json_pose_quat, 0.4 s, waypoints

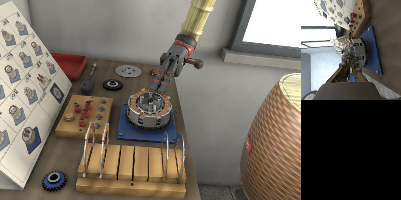R 489 -47 908, 17 95 -24, -4 -24 -97, 2. Base. Camera 432 551 1256, 11 -83 -55, -97 -20 12
{"arm": {"position": [0.489, -0.047, 0.908], "rotation": [0.613, -0.785, 0.069, -0.056], "gripper": 0.002}, "base": [0.000, 0.000, 0.000]}

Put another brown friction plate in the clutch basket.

{"arm": {"position": [0.489, -0.047, 0.907], "rotation": [0.612, -0.786, 0.069, -0.056], "gripper": 0.017}}
